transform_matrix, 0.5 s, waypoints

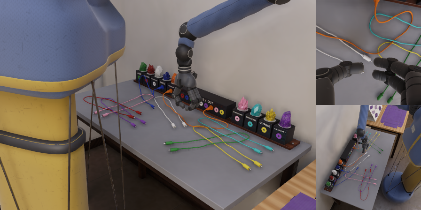R 523 -322 88, -4 -10 -99, -44 -89 11, 18, tips 0 -21 159, 15 20 160, -15 20 160. Base. Camera -837 -649 723, 86 30 -41, 34 -94 2
matrix: 0.899 -0.436 -0.039 0.523 -0.438 -0.893 -0.105 -0.322 0.011 0.111 -0.994 0.088; gripper: 0.018; thumb: 0.000 -0.021 0.159; index: 0.015 0.020 0.160; middle: -0.015 0.020 0.160
base: 0.000 0.000 0.000

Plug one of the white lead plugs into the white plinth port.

matrix: 0.951 0.307 0.031 0.493 0.308 -0.948 -0.082 -0.297 0.004 0.087 -0.996 0.077; thumb: 0.000 -0.022 0.159; middle: -0.015 0.021 0.160
base: 0.000 0.001 0.000
